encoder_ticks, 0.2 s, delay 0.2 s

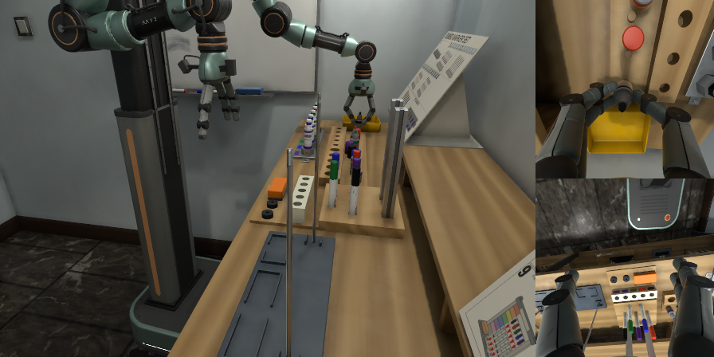R joints -32 2 135 1 -103 -89, 243 -241 997, 0 0 -100, 0 100 0, 126, tips 0 -75 146, 12 74 147, -12 74 147. L joints 21 15 54 15 -76 -3, 504 378 862, 0 0 -100, -99 -11 0, 20, tips 0 19 146, 12 -18 147, -12 -19 147. Torso joints 930. Base. Camera 582 -932 1201, -29 87 -41, 95 31 -2
1688,2067,3579,2064,877,1038,126,0,-75,146,12,74,147,-12,74,147,2286,2224,2662,2220,1181,2010,20,0,19,146,12,-18,147,-12,-19,147,930,0,0,2048

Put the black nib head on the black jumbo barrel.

1689,2067,3578,2064,877,1037,126,0,-75,146,12,74,147,-12,74,147,2157,2259,2917,2258,1063,2540,5,0,10,143,12,-10,144,-12,-11,144,930,0,0,2048
